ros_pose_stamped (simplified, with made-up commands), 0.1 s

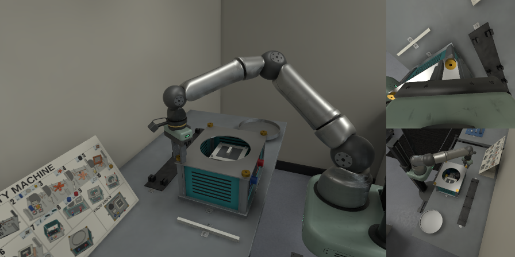R 570 152 192, 0 1 -100, 89 -45 0, 34. Base. Camera 181 789 671, 41 -80 -44, -90 -44 -5
pose: {position: {x: 0.5702, y: 0.1519, z: 0.1923}, orientation: {x: -0.852, y: -0.524, z: -0.002, w: 0.002}}
gripper: {position: 0.0341}
base: {forward: 0.0000, left: 0.0000, turn_left: 0.000}

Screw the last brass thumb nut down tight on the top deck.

pose: {position: {x: 0.5698, y: 0.1525, z: 0.1923}, orientation: {x: -0.699, y: -0.715, z: -0.002, w: 0.002}}
base: {forward: 0.0000, left: 0.0001, turn_left: 0.000}
